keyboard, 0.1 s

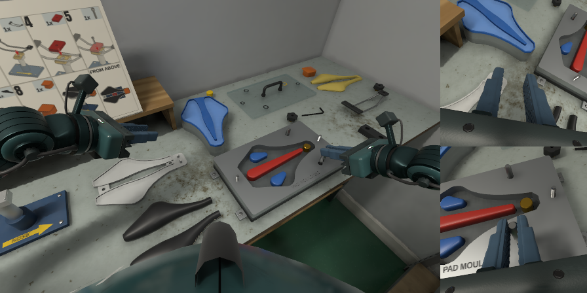R 284 411 368, -42 58 70, 87 2 50, 11. L -163 321 342, 53 57 63, 76 -1 -64, 25. Base. Head 0 47. Camera 1331, 0 73 68, 100 0 0

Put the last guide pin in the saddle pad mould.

R> f3 w1 x11
